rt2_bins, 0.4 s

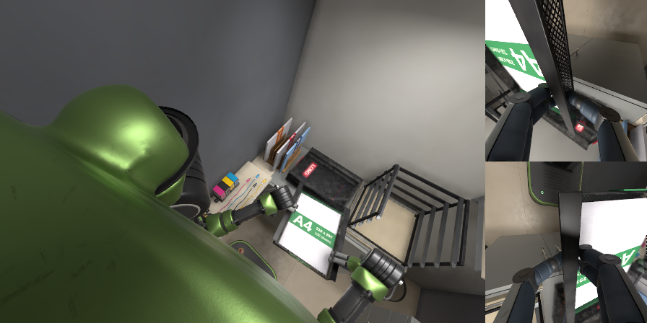R 364 -208 192, -2 40 -92, -19 90 40, 0, tips 0 -6 144, 12 9 144, -12 8 145. L 423 55 189, 38 -45 -81, 1 88 -48, 2, tips 0 7 144, 12 -11 144, -12 -14 147. Base. Camera 82 49 974, 39 38 -84, 70 -72 0

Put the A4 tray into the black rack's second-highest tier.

0 111 55 133 129 129 127 255 128 128 128 128 128 128 128 128 128 113 55 133 128 129 126 255 128 126 127 128 129 128 128 130 126 128 128 128
